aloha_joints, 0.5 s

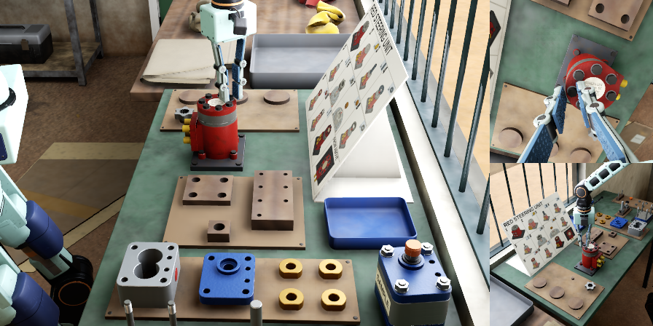R joints -18 32 -15 103 11 47 67, 517 57 968, 0 0 -100, -94 -35 0, 19. Torso joints 401. Base. Camera 314 -1095 1527, 16 83 -53, 98 -21 -2
[-0.320, 0.554, -0.263, 1.796, 0.193, 0.819, 1.174, 0.14, 0.401, 0.000, 0.000, 0.000]

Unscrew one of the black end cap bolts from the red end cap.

[-0.333, 0.556, -0.280, 1.798, 0.207, 0.820, 1.252, 0.05, 0.401, 0.000, 0.000, 0.000]
